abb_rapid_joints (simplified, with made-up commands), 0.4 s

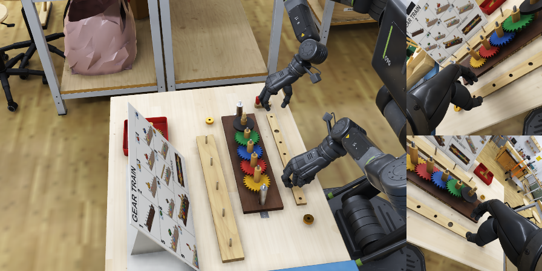R joints 98 44 -124 137 31 -75 109, 363 -150 94, 0 0 -100, 100 -1 0, 38, tips 15 20 124, 24 73 125, 7 74 125, -10 40 66, -22 39 59. L joints 85 46 -120 133 23 -75 106, 363 151 52, 0 0 -100, -100 0 0, 39, tips 15 -20 124, 24 -74 125, 6 -74 125, -10 -40 66, -22 -40 60. Torso joints 303. Base. Camera 739 968 1084, -8 -71 -70, -99 13 -2
T_ROB_R: MoveAbsJ [97.5,44.1,-124.3,136.7,31.2,-75.0,109.2], v10, fine, tool0;
T_ROB_R: g_MoveTo 38.4;
T_ROB_R: Set_thumb [15.0,20.1,124.0];
T_ROB_R: Set_index [23.7,73.4,125.3];
T_ROB_R: Set_middle [6.5,73.6,125.1];
T_ROB_R: Set_ring [-9.8,40.5,66.0];
T_ROB_R: Set_little [-21.5,38.9,59.4];
T_ROB_L: MoveAbsJ [85.1,45.8,-119.6,132.7,23.3,-75.4,105.8], v10, fine, tool0;
T_ROB_L: g_MoveTo 39.4;
T_ROB_L: Set_thumb [15.0,-19.7,124.3];
T_ROB_L: Set_index [23.6,-74.2,125.0];
T_ROB_L: Set_middle [5.8,-74.1,125.2];
T_ROB_L: Set_ring [-10.2,-40.1,66.2];
T_ROB_L: Set_little [-21.8,-39.6,59.5];
Set_torso [302.7];
Set_base [0.0,0.0,0.0];

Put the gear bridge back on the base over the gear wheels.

T_ROB_R: MoveAbsJ [89.9,43.2,-125.1,132.9,23.8,-74.3,110.5], v150, fine, tool0;
T_ROB_R: g_MoveTo 37.8;
T_ROB_R: Set_thumb [15.2,20.2,124.0];
T_ROB_R: Set_index [23.6,73.1,125.4];
T_ROB_R: Set_middle [6.5,72.8,125.1];
T_ROB_R: Set_ring [-9.8,40.5,66.1];
T_ROB_R: Set_little [-21.3,38.9,59.4];
T_ROB_L: g_MoveTo 39.2;
T_ROB_L: Set_thumb [15.4,-20.4,124.1];
T_ROB_L: Set_index [23.7,-74.4,124.8];
T_ROB_L: Set_middle [5.8,-74.1,125.1];
T_ROB_L: Set_ring [-10.3,-40.3,65.5];
T_ROB_L: Set_little [-21.8,-39.7,58.9];
Set_base [0.1,0.0,0.0];
